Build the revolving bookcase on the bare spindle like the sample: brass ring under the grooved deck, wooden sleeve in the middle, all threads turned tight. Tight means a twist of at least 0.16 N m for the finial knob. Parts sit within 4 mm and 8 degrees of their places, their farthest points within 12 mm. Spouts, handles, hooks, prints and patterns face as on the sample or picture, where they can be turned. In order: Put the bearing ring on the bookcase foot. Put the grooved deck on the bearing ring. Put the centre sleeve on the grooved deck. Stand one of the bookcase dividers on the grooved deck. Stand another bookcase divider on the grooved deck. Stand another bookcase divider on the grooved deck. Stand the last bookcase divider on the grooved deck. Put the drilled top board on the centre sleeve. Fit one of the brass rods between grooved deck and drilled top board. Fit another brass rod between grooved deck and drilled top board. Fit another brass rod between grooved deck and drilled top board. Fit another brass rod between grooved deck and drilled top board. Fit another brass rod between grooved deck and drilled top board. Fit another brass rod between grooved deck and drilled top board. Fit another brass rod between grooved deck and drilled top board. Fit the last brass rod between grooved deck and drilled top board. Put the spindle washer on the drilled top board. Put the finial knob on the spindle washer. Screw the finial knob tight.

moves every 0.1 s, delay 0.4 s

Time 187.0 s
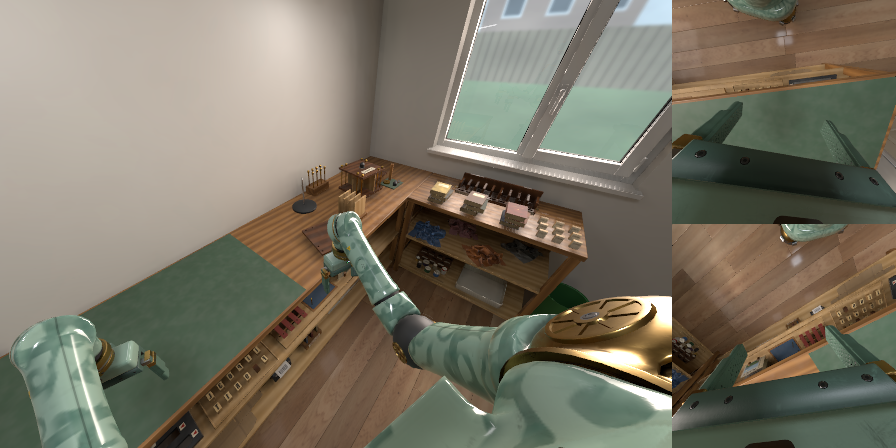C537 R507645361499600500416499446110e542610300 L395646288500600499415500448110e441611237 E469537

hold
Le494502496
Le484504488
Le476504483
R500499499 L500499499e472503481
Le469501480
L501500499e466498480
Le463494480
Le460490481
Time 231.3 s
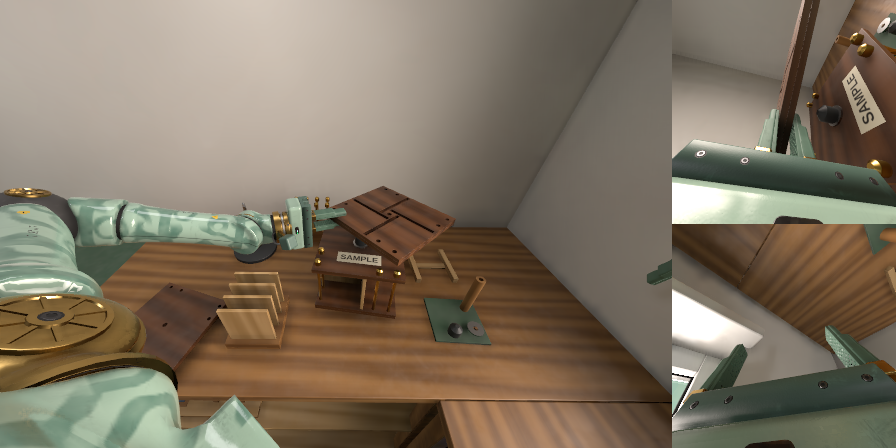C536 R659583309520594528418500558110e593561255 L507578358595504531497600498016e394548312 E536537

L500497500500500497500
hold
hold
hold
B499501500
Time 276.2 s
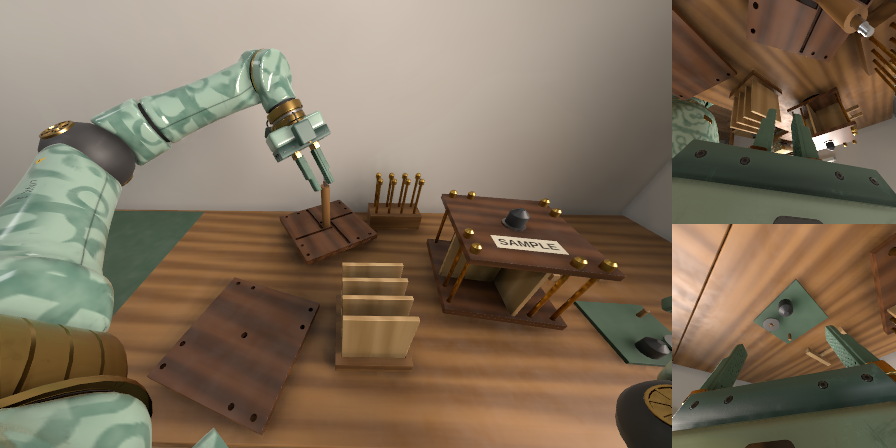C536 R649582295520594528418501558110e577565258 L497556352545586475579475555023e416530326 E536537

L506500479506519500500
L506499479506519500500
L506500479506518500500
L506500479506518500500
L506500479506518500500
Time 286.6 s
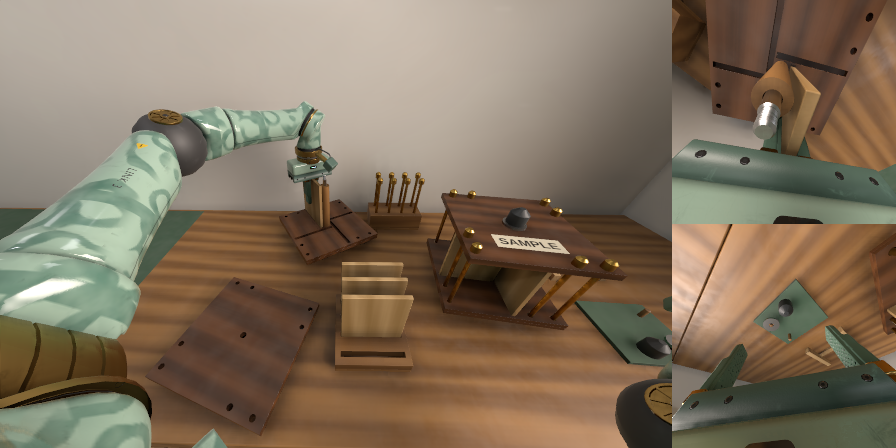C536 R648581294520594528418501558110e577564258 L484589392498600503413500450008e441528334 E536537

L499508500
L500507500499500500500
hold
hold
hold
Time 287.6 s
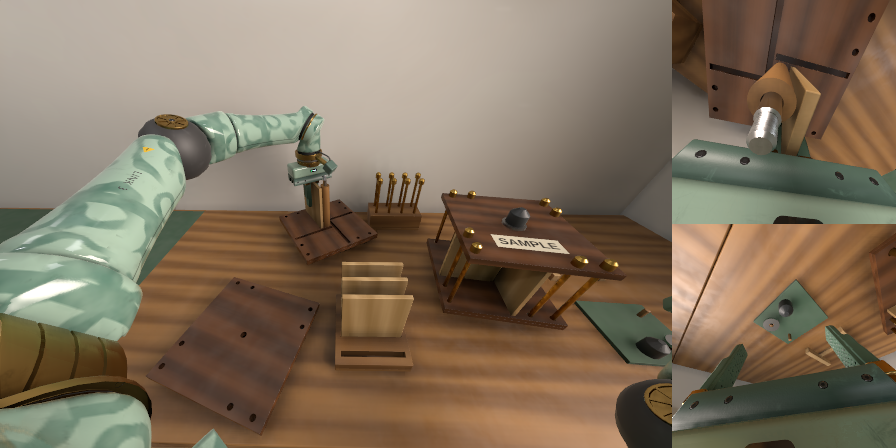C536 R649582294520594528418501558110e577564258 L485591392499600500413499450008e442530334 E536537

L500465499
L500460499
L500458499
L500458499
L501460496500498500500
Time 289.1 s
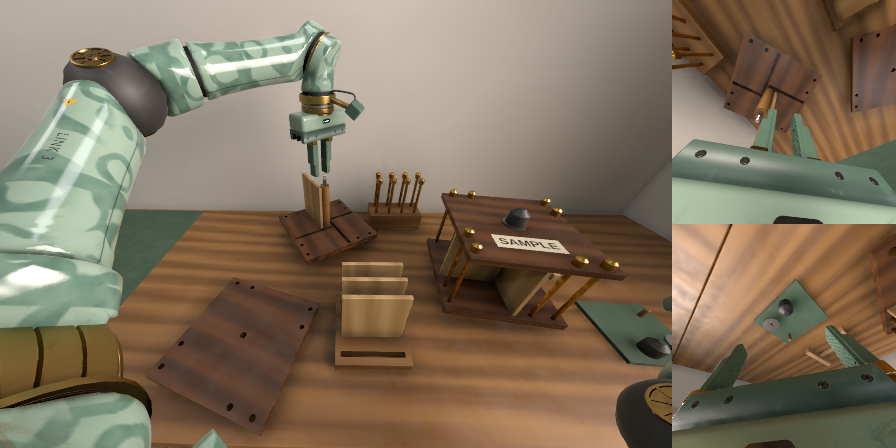C536 R648581294520594528418501558110e577564258 L494557371499600501427500432022e436511327 E536537

L521501447499483500500
L521502447499484500500
L522503447500484499500
L522505447500483499500e522498502
L521508447499483500500e527499502
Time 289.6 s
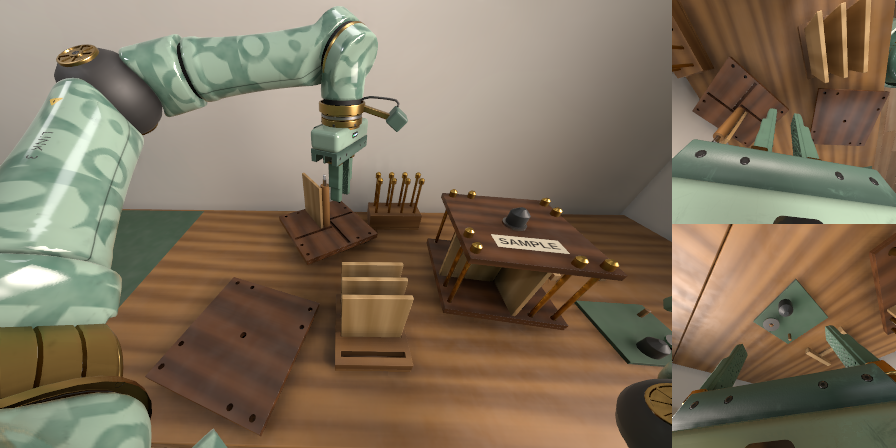C536 R649581294520594528418501558110e577564258 L505556344499600501451501413022e435511327 E536537

L520512449499484500500e528500502
L517519458499486499500
L513525469499488499500
L507530482499491499500
L504530492499495499500
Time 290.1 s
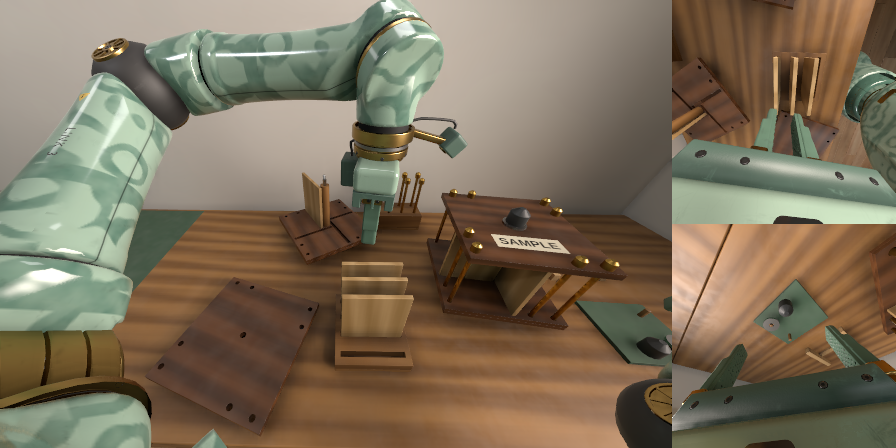C536 R648581294520594528418501558110e577564258 L517559314499600502482501402022e445509328 E536537

L501523497499497500500
L500514499500499500500
L499507499
hold
hold
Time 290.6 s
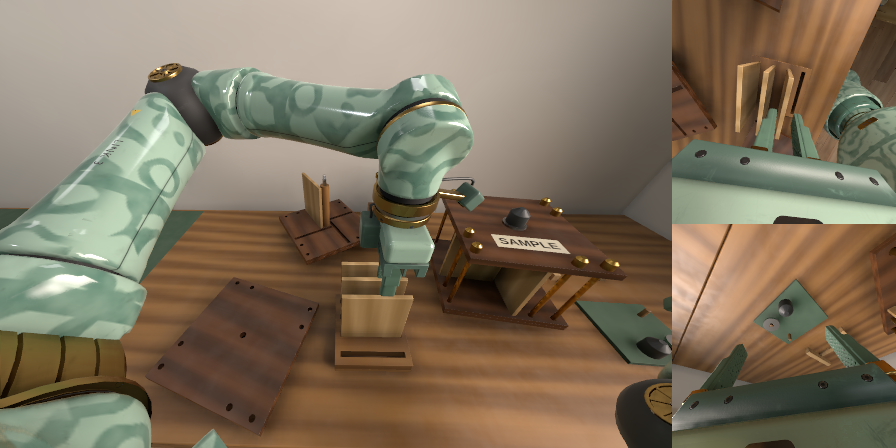C536 R648581294520594528418501558110e577564258 L522571303500600501498501400022e455515330 E536537

L500499500
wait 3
L500504500
L500510501499499500500
L500520500
L500527500
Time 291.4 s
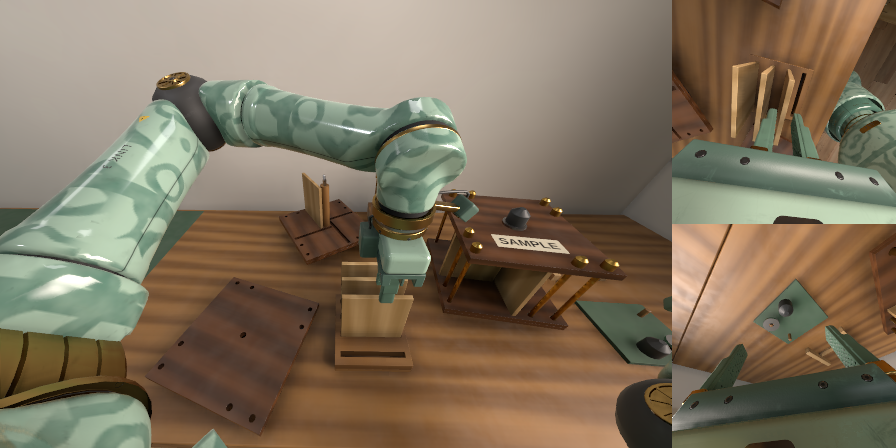C536 R648581294520594528418501558110e577564258 L522575303500600501498501400022e455517331 E536537

L500532499
L500534499
L499531500
L499525500
L500517500
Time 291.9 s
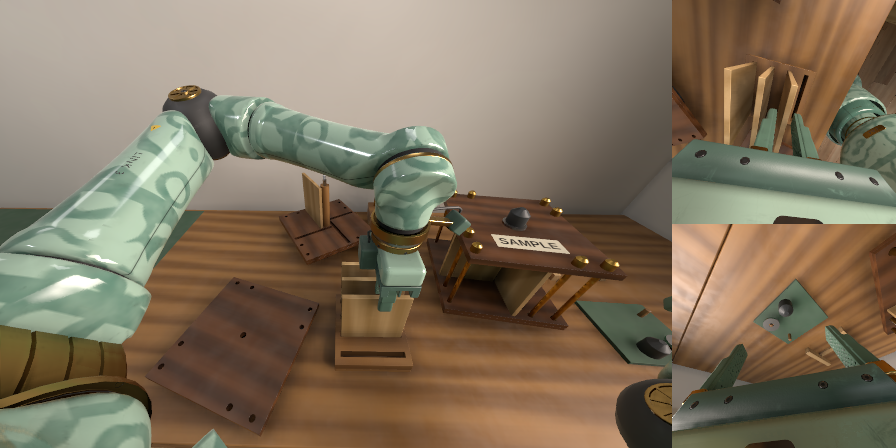C536 R648581294520594528418501558110e577564258 L522583303499600500499500400022e456522332 E536537

L500511499
L500505499
hold
hold
L499499500500500500478
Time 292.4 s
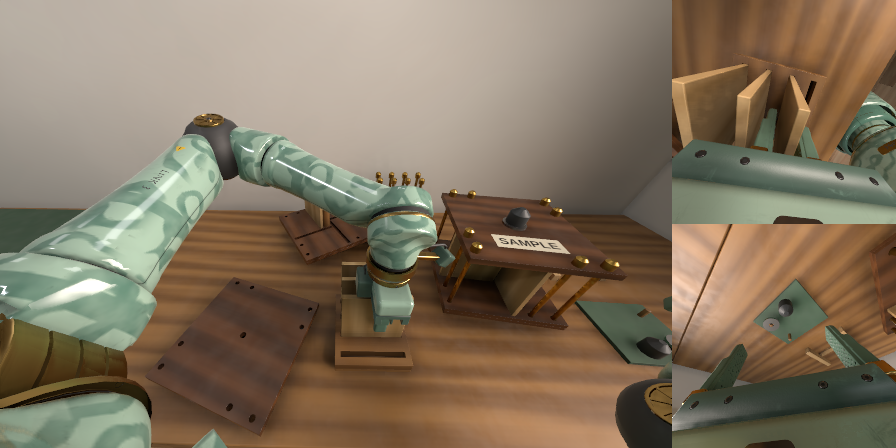C536 R648581294520594528418501558110e577564258 L522597303499600500499500400022e458530334 E536537

hold
hold
hold
hold
hold
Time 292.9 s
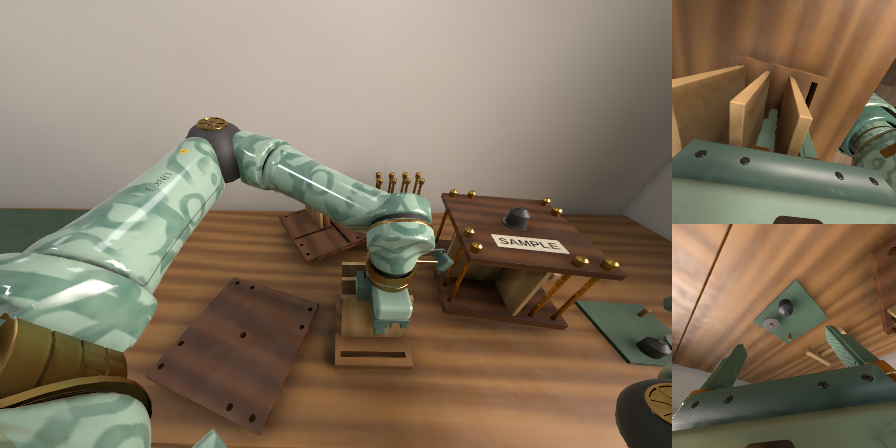C536 R648581294520594528418501558110e577564258 L522599303500600500499500400008e458531334 E536537

L500494499
L500487499
L500478499
L499470500500501499500
L499460500500504500500
L499452500500508500500
L500447500500511500500
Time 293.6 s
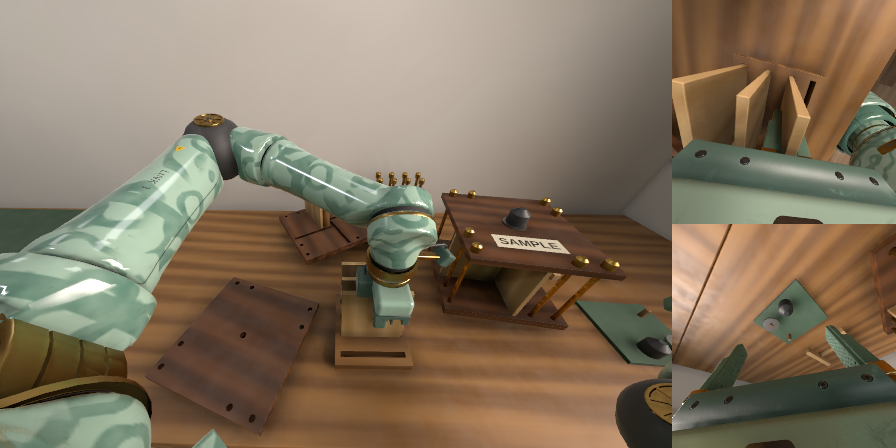C536 R648581294520594528418501558110e577564258 L522596303500600500499500400008e458530334 E536537

L500446502500514500500
L499450509500514501500
L499457517500514501500
L499471529500513500500
L499486539500513500500
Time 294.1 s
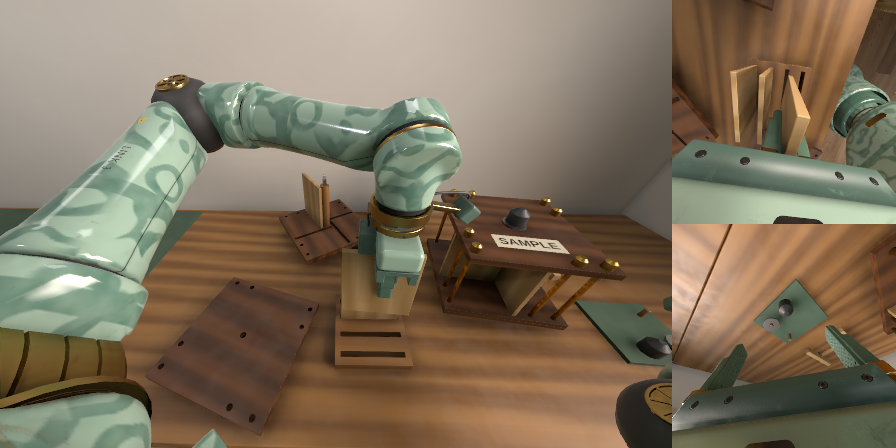C536 R648581294520594528418501558110e577564258 L522575304500600500489500401008e454518331 E536537

L499496548501514500500
L500498553501515500500
L500499555501515500500
L499499555501515500500
L499500555501516500500
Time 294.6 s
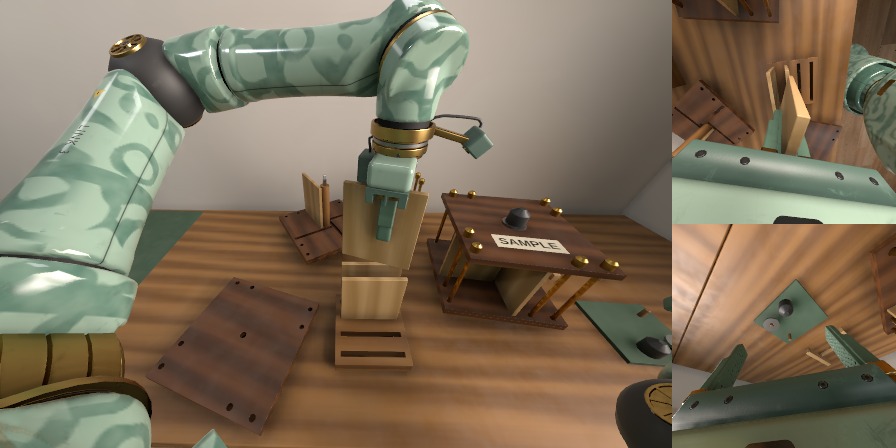C536 R648581294520594528418501558110e577564258 L521557316500600499465499406008e450509328 E536537

L499500555501516500500
L499501553502515500500
L498503550502514500500
L494514542501514500500
L489528532501514500500
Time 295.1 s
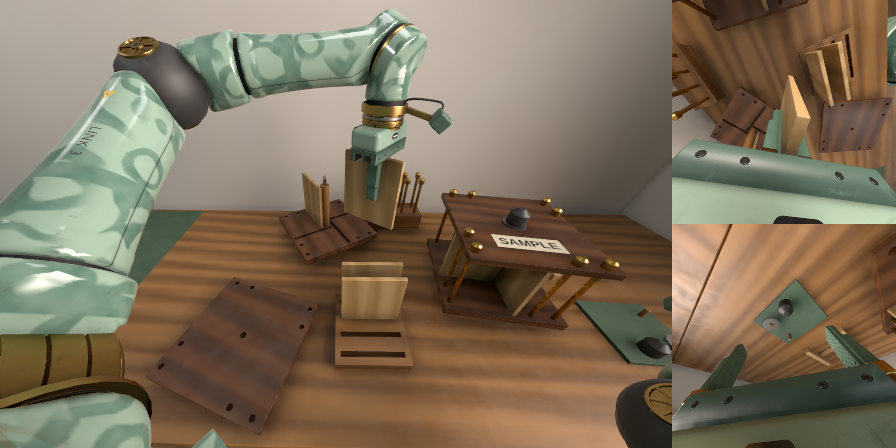C536 R648581294520594528418501558110e577564258 L521557347499600499438499421008e451509328 E536537

L484541521501514500500
L483546513501513500500
L483543507501510500500
L485536504500507500500
L487526503
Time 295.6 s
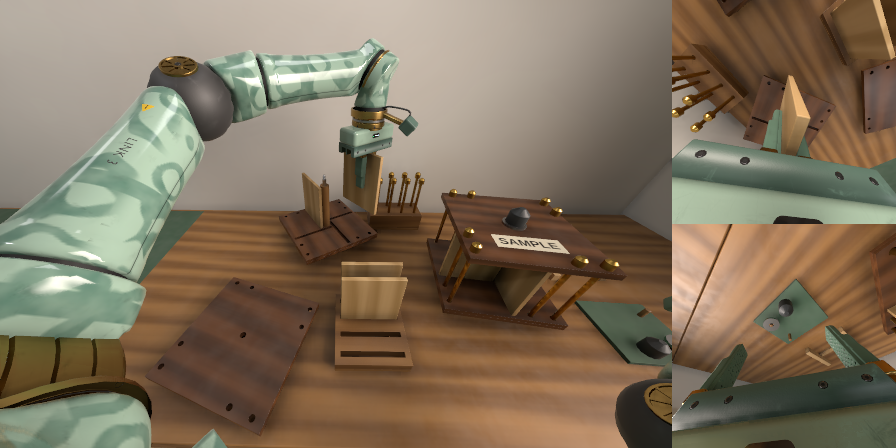C536 R648581294520594528418501558110e577564258 L517565368499600500420499439008e457513329 E536537

L488518503500501500500
L490511502
L491506502
L494502501
hold
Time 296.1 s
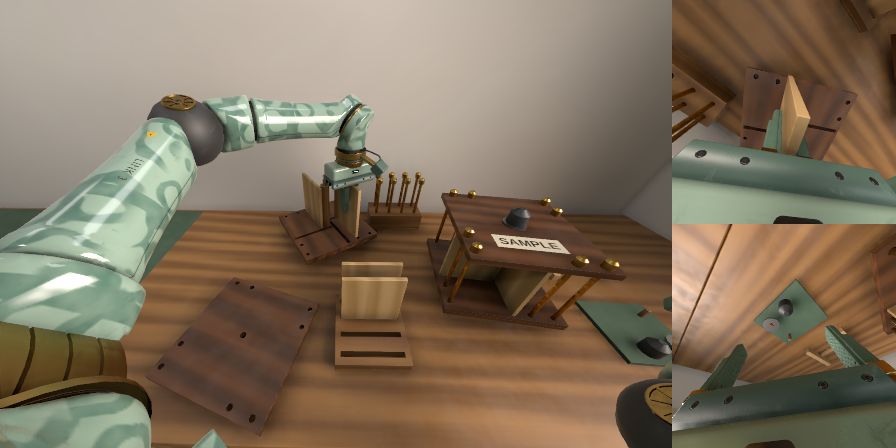C536 R648581294520594528418501558110e577564258 L510584372499600500413499451008e449524333 E536537

hold
L500498499
hold
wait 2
L499500499
L498501500499500499500
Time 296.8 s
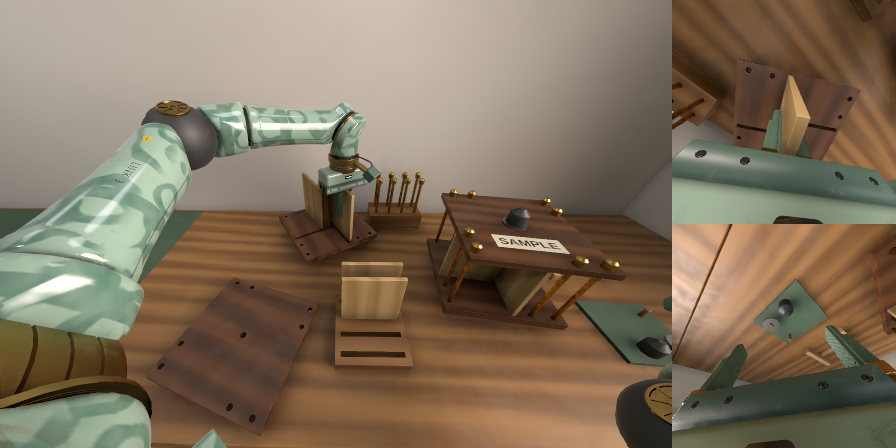C536 R648581294520594528418501558110e577564258 L507587373499600501413499451008e446525333 E536537

L498502500
L498502500499500499500
L499503499
L499503499
L499503500
L499502501
L499503501
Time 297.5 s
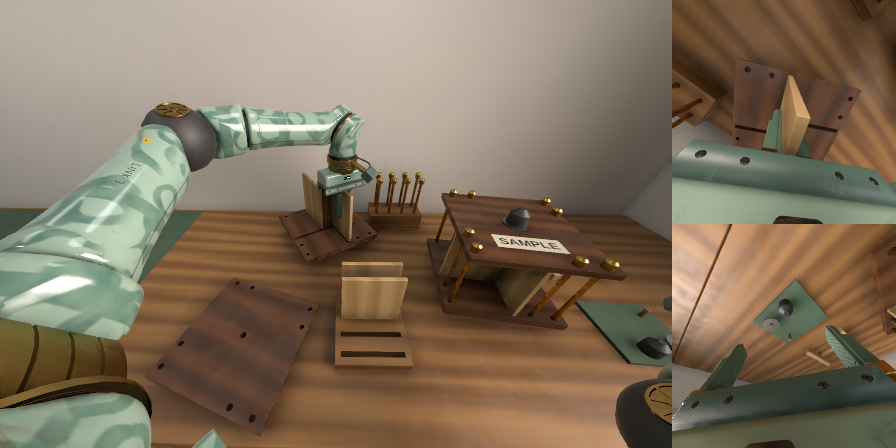C536 R648581294520594528418501558110e577564258 L506588373500600499413500451008e445526334 E536537

L499505500501500500500
L500508499502500501500
L500508499
L500506499
hold
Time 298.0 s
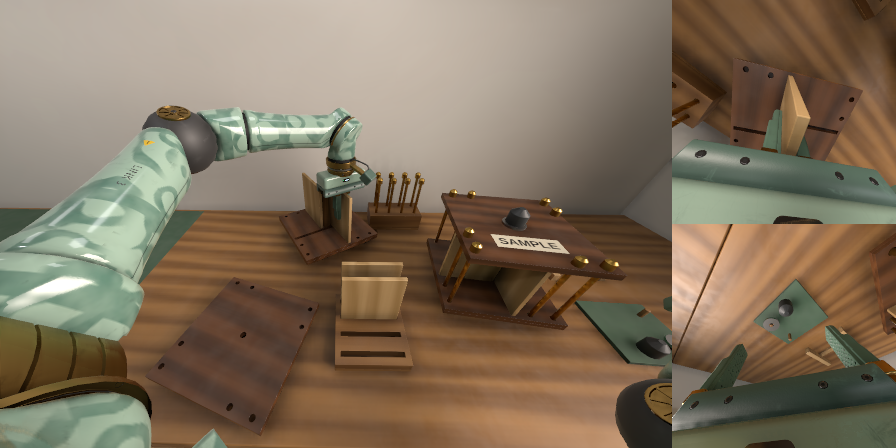C536 R648581294520594528418501558110e577564258 L506589373500600499413500451008e445527334 E536537

hold
L500503500499500500514
L499501500
L499495500
L500484499
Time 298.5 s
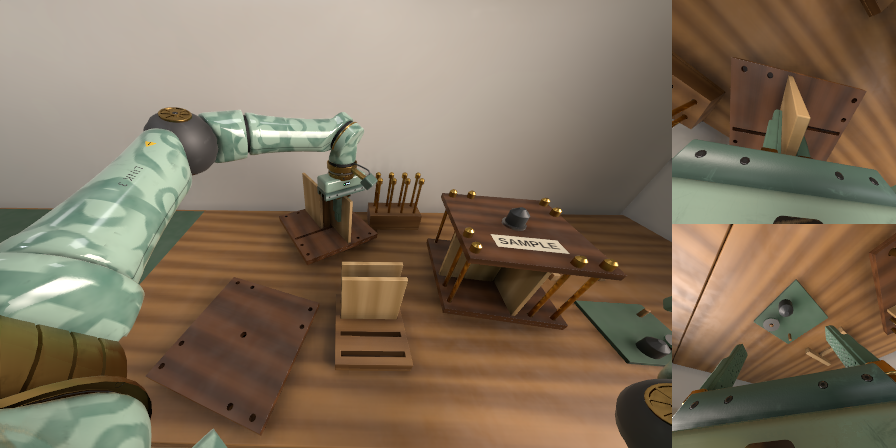C536 R648581294520594528418501558110e577564258 L506591373499600501413500451008e445528334 E536537

L500472499
L500464499
L499459500
L499458499
L500458498500499500500
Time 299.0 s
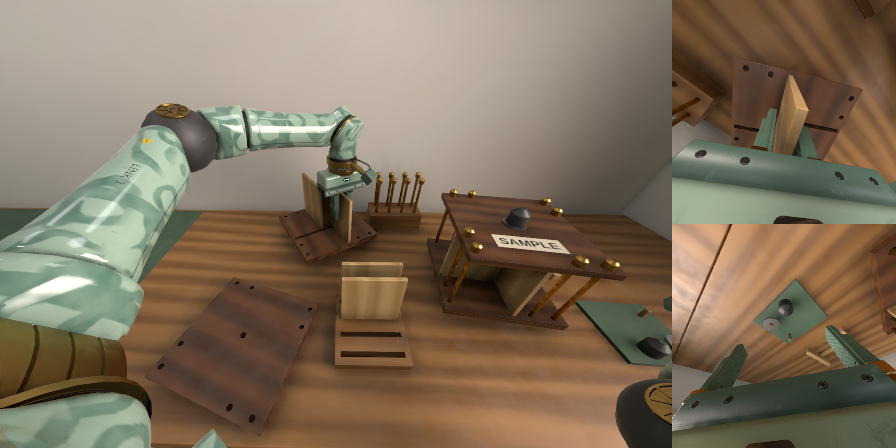C536 R648581294520594528418501558110e577564258 L506587373499600500413499451022e445526334 E536537

L501459496500496500500
L502466486500492500500
L504475474500488500500
L507484464500484500500
L509490457500481500500
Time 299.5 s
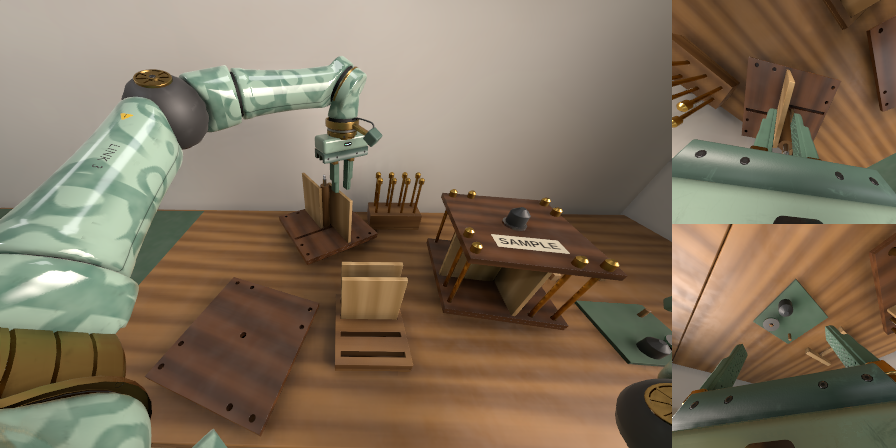C536 R648581294520594528418501558110e577564258 L506566373499600500414500450022e447517331 E536537

L509495453499480500500
L509497452499480500500
L509499453499480500500
L509500453499480500500e500496498
L509501452499480500500e503497499
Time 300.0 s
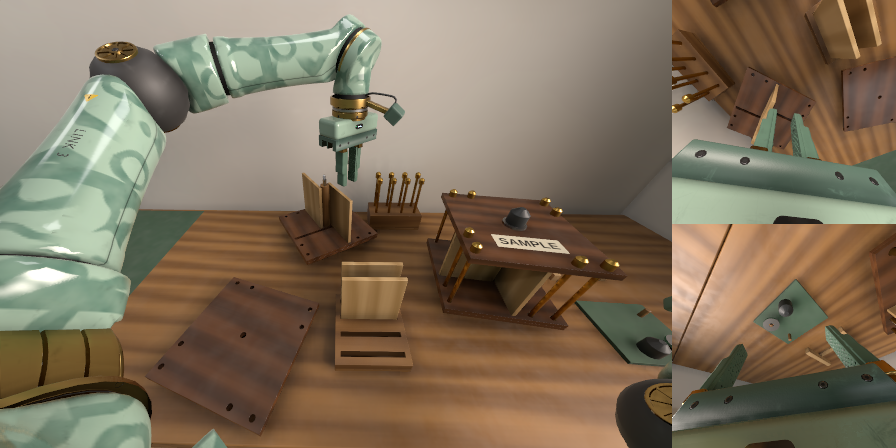C536 R648581294520594528418501558110e577564258 L509556357499600501430500429022e444510328 E536537

L510503452499481500500
L510507453499481499500
L509511455499480500500
L508519463499481500500
L506526472499483500500
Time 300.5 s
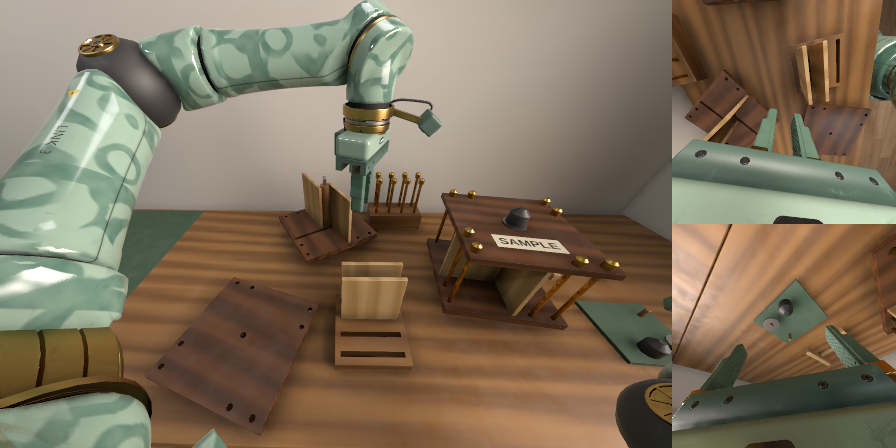C536 R648581294520594528418501558110e577564258 L514556332499600500460500408022e442509327 E536537

L503531484500487499500
L501532493500490499500
L500525497
L500515499499498500500
L500506500
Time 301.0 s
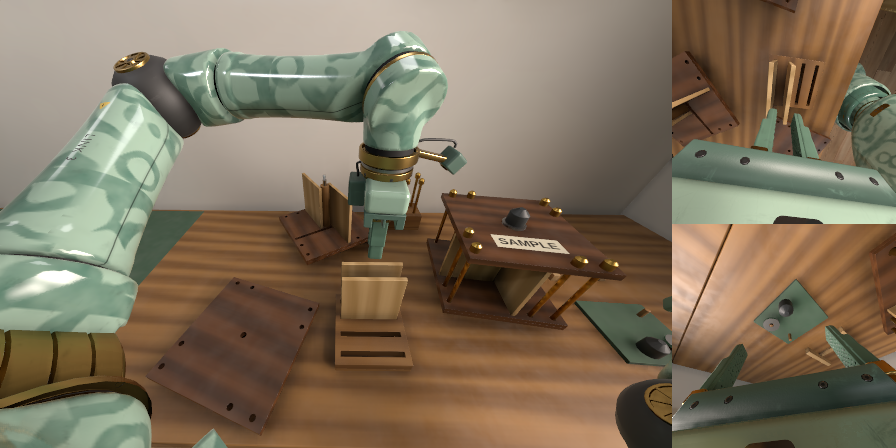C536 R649582294520594528418501558110e577564258 L518565314499600500491500400022e447512329 E536537

hold
hold
hold
hold
L500504499
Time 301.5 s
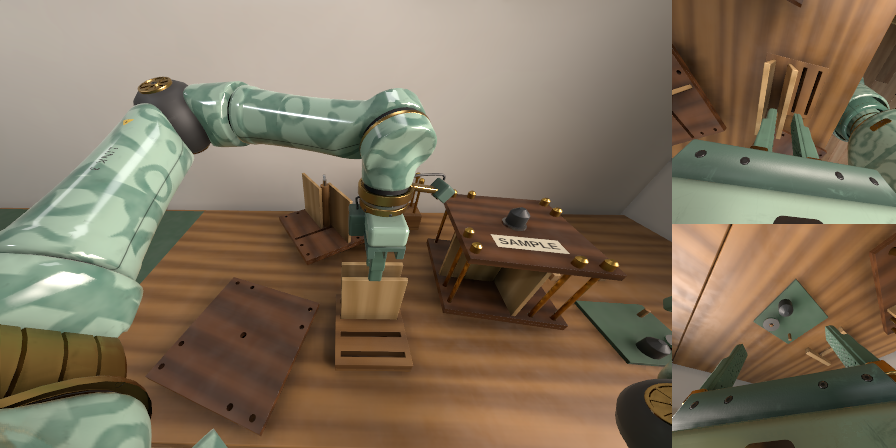C536 R649582294520594528418501558110e577564258 L519575313500600499498499400022e448518332 E536537

L500508499501499500500
L500513499
L500517499
L499524499
L499529499
L499531500
L500529500
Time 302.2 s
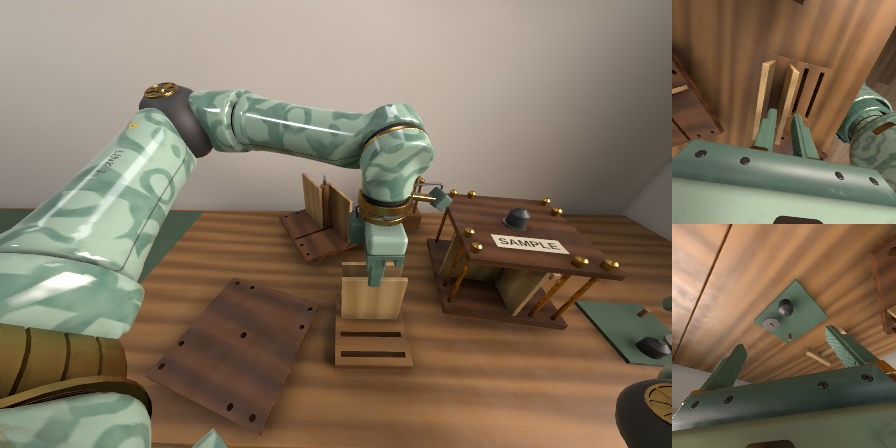C536 R648582294520594528418501558110e577564258 L519579313500600500499500400022e449520332 E536537

L500524499
L500519499
L500513500
L500509500
hold
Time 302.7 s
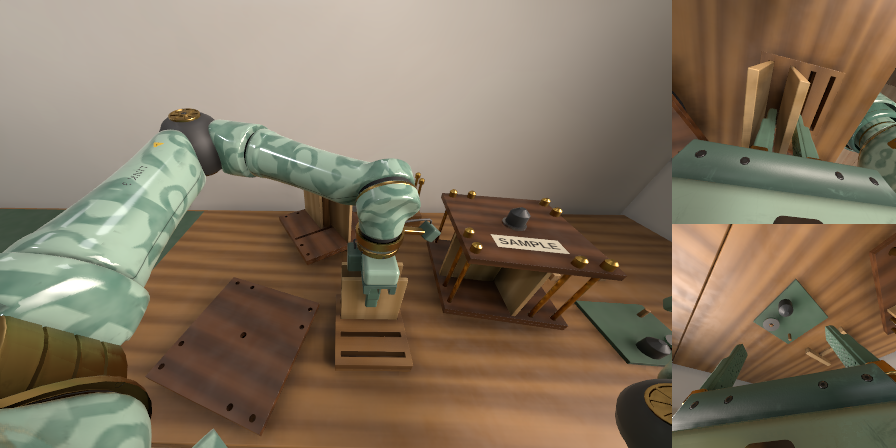C536 R648582294520594528418501558110e577564258 L519592313500600500499500400022e450528334 E536537

L499501499
hold
L499500499500500501478
hold
L500499500
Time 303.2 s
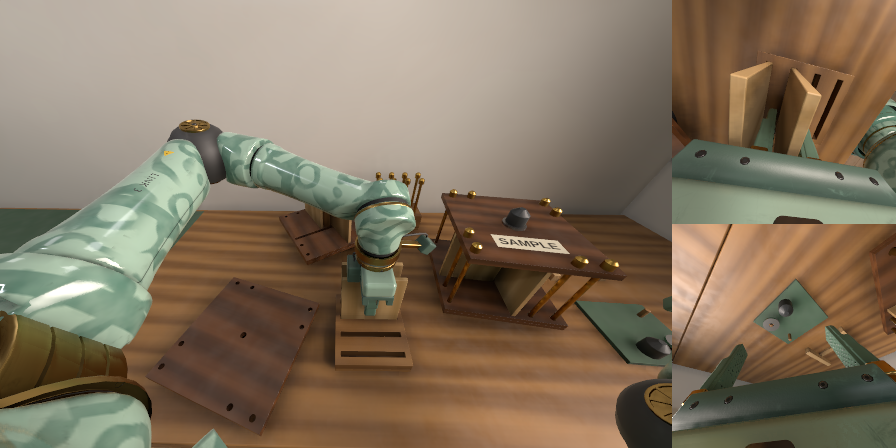C536 R648582294520594528418501558110e577564258 L519599312500600500499500400022e451532335 E536537

hold
hold
hold
L500493499
L500485499
L500476499
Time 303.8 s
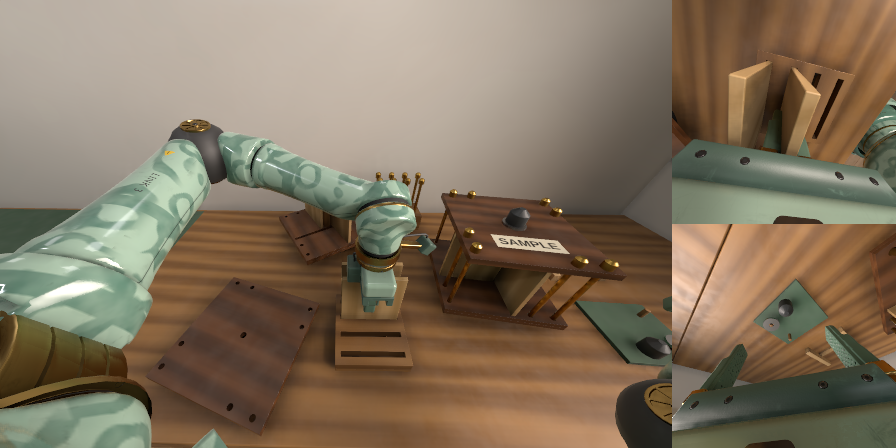C536 R649582294520594528418501558110e577564258 L519599312499600500499500400008e451532335 E536537

L499468499
L499457500
L499449500
L496445503
L492447508
L485455517500497500500
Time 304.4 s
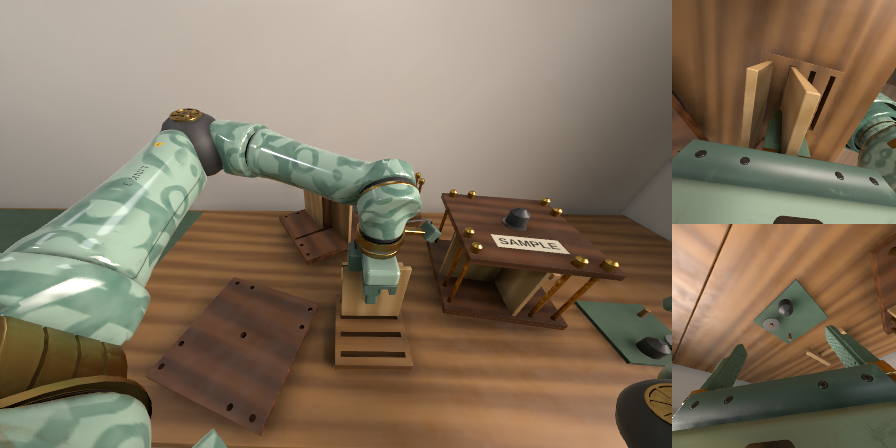C536 R649582294520594528418501558110e577564258 L519592312499600500499500400008e450527334 E536537

L478464526501495500500
L470475535500492500500
L466484541500489500500e466497492
L464493544500488500500e468500492
L464498544501488501500e472505494
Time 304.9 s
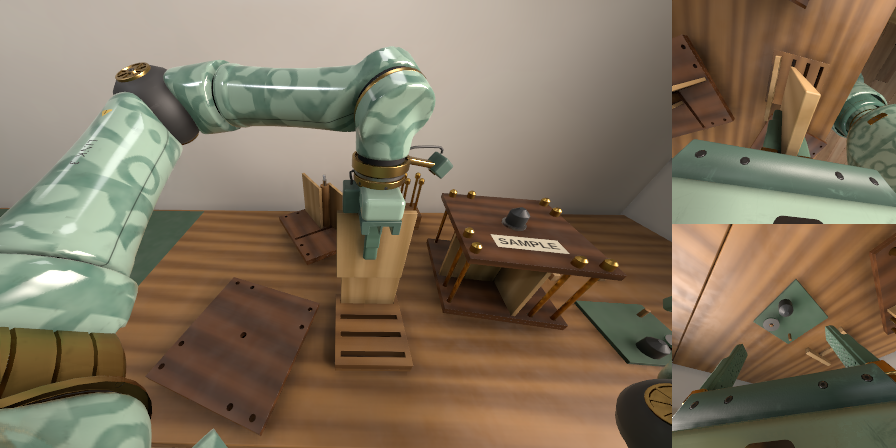C536 R648582294520594528418500558110e577564258 L515564316500600500501500400008e444514330 E536537

L465503545501488501500e475510496
L466507546501488500500e479509496
L469515545501488500500e484511498
L474523543501488501500
L484534538501488501500
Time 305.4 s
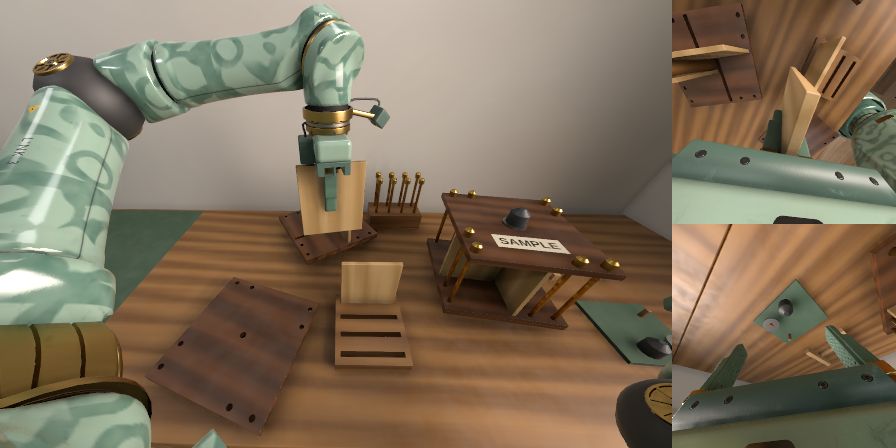C536 R648581294520594528418500558110e577564258 L500556335500600499517499401008e427513326 E536537

L493542531501489501500
L499544523501491500500
L502540518501493500500
L503531515501495500500
L504522513
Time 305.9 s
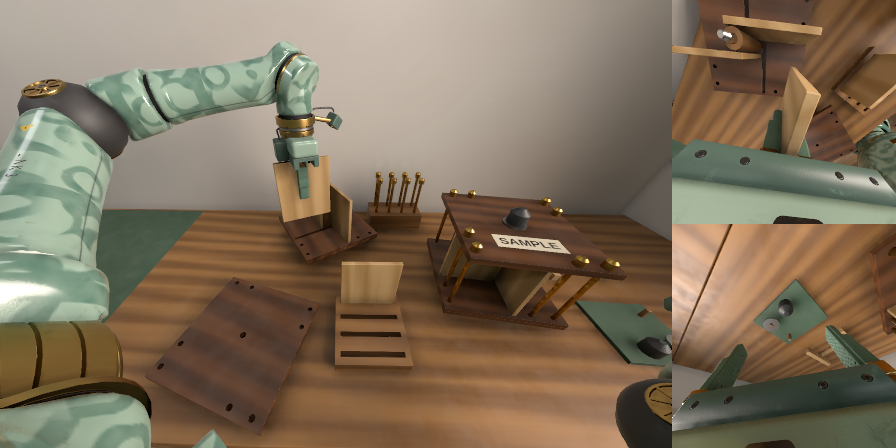C536 R648581294520594528418501558110e577564258 L485564357500600499538499407008e421520326 E536537

L504514510
L503508509
hold
hold
hold
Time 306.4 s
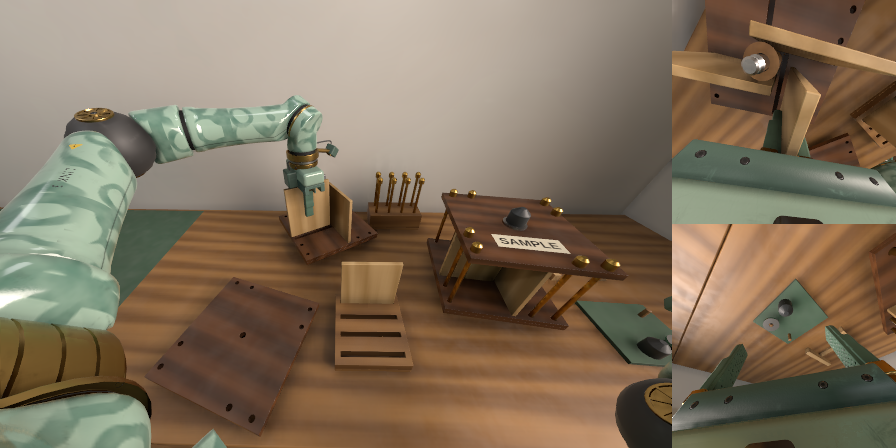C536 R648581294520594528418501558110e577564258 L485584369499600500550500413008e424527329 E536537

L500499500
hold
hold
hold
L500501500500500501500
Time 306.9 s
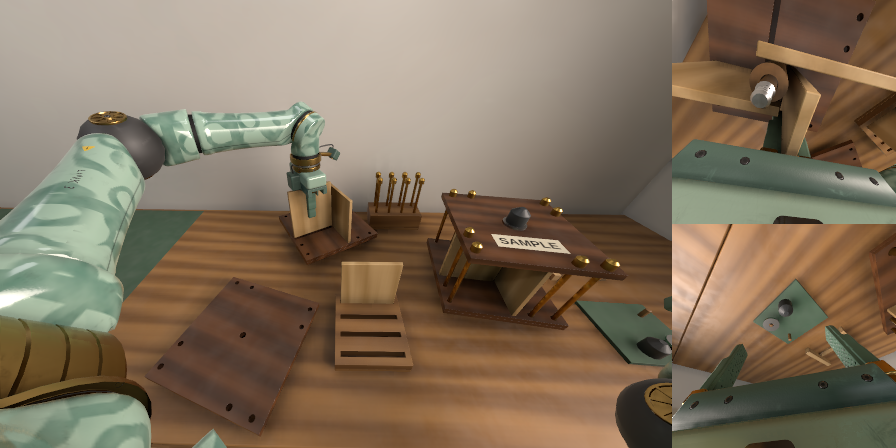C536 R648581294520594528418501558110e577564258 L486586371499600500549500413008e426528330 E536537

L500502502
L500503503500501502500
L499504503
L499504501500500501500
L500504500
L501503500
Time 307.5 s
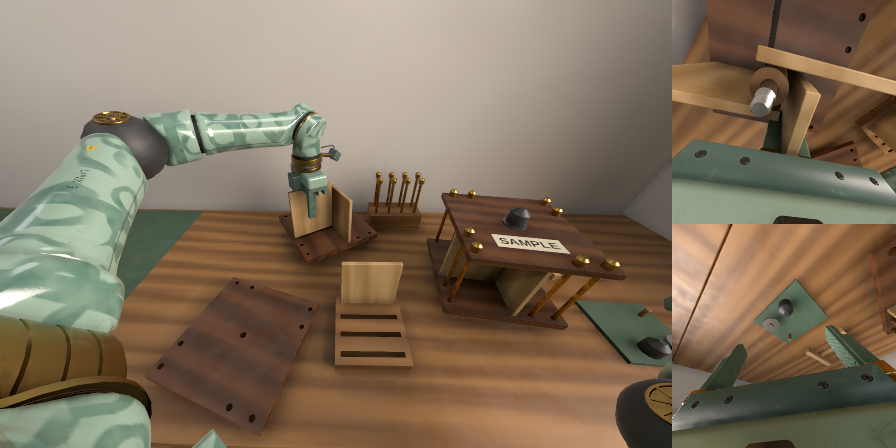C536 R648581294520594528418501558110e577564258 L486587372499600500549501413008e427528330 E536537

L502503501
L501504500500500499500
L499505500
L499507500501500498500
L499508500
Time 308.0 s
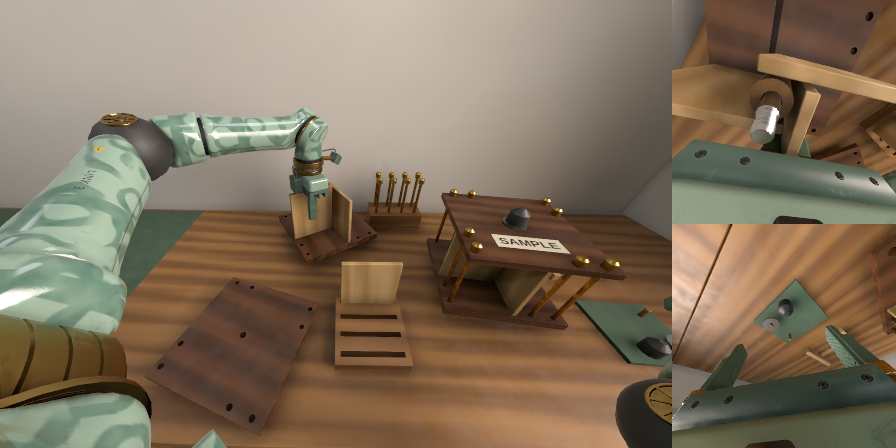C536 R648581294520594528418501558110e577564258 L486589373497600500549501413008e428529331 E536537

L499507500
hold
hold
L500504500500500500514
L500501500
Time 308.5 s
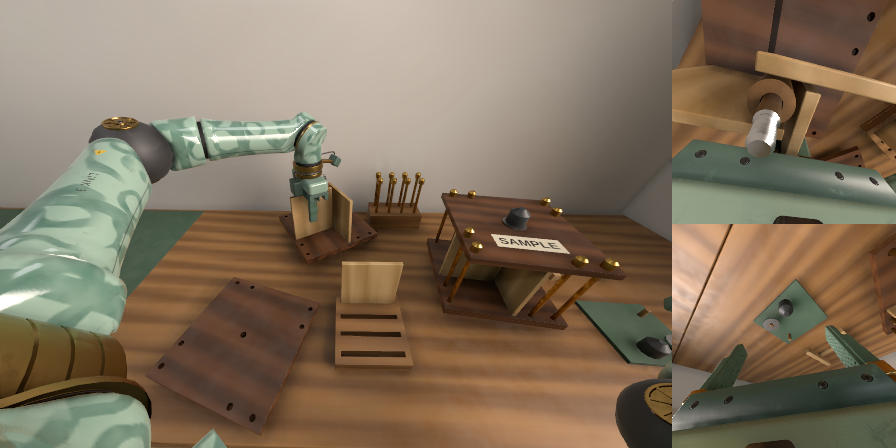C536 R648581294520594528418501558110e577564258 L486591373499600500549501413008e428530331 E536537

L500495500
L499484500
L499472499
L500463499
L500458499
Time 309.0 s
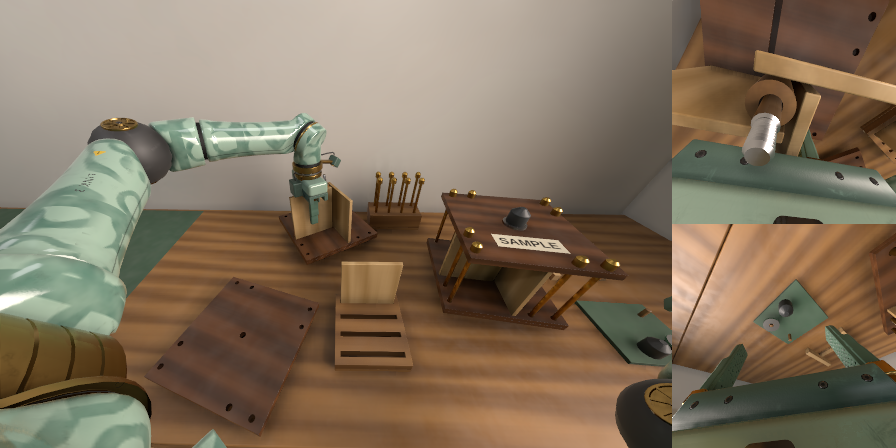C536 R648581294520594528418501558110e577564258 L486591373499600500549501413022e427530331 E536537

L500457499
L501457498500501500500
L503459495500503500500
L511466485501505498500
L521476474501507497500
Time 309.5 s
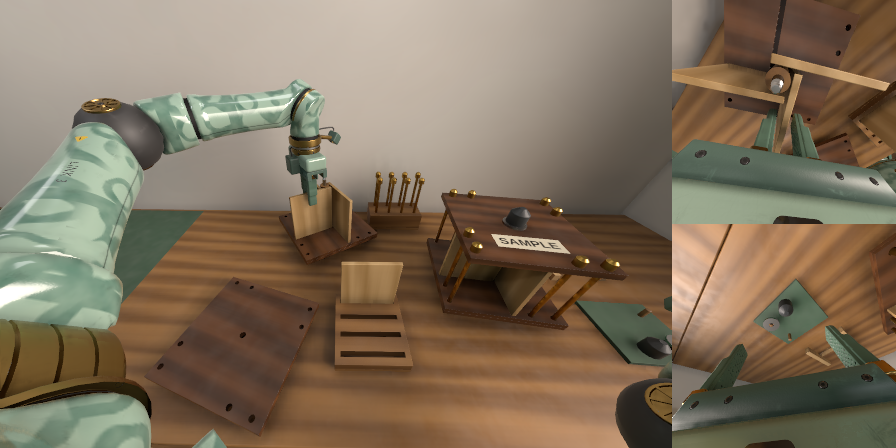C536 R648581294520594528418501558110e577564258 L486574373499600501549501413022e427524330 E536537

L529486463501509496500
L535491457501511495500e503495499
L536496454501512494500e504497500
L537498453501512494500
L537501453500511495500
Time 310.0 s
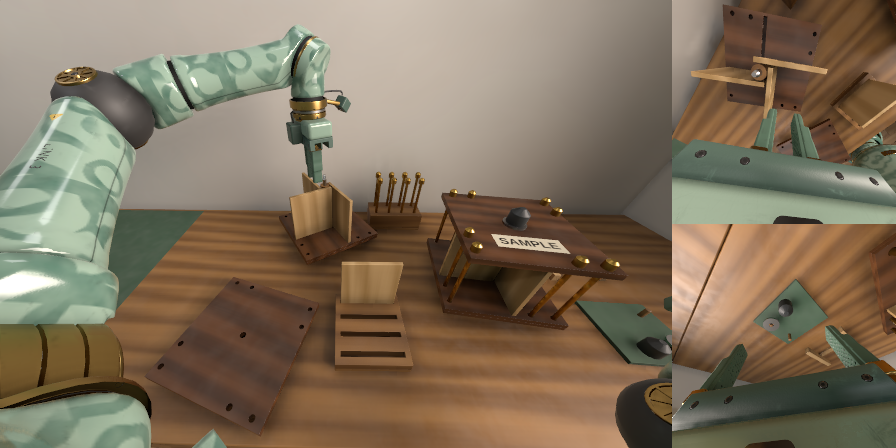C536 R648581294520594528418501558110e577564258 L492558365503600502542500409022e430516327 E536537

L537502454500511495500
L536505454501512494500
L535509455501512494500
L531518460500511494500
L525526468500510495500
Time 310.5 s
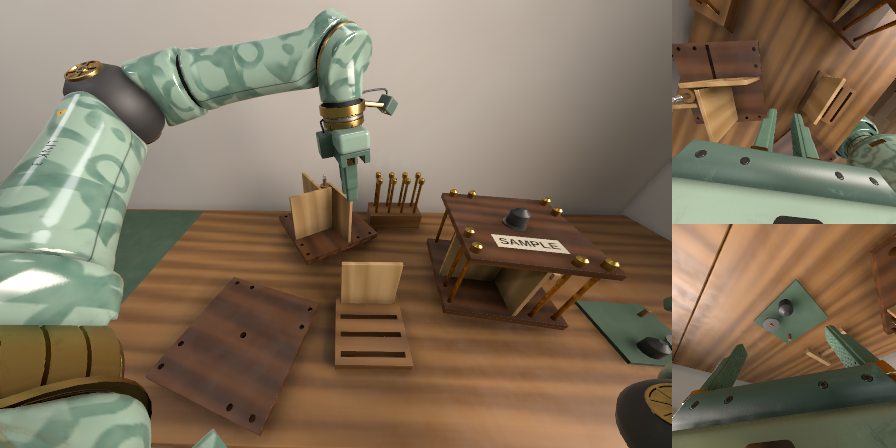C536 R648581294520594528418501558110e577564258 L512556342512599502522500402022e433514328 E536537

L515532481500508496500
L507533492500505497500
L502526498
L500516499500501499500
L499507499
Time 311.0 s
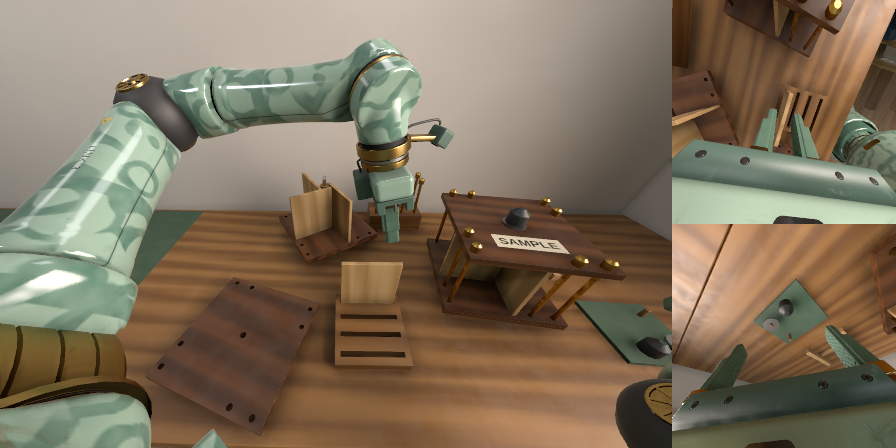C536 R648581294520594528418501558110e577564258 L527565322521598501502501400022e443518331 E536537

hold
hold
hold
hold
L500504500499499499500
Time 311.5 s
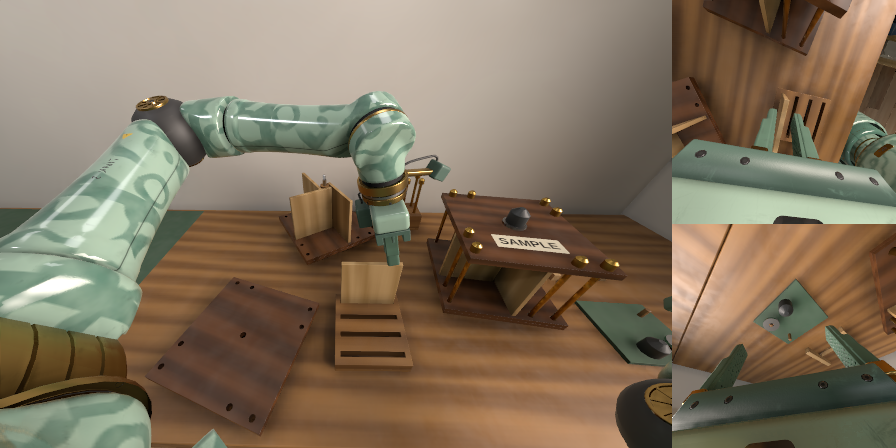C536 R648581294520594528418501558110e577564258 L528575321523597501499501400022e444524333 E536537

L500510500
L500518500
L500525499
L500531499
L499532499
L500528500e501511502
L500522500
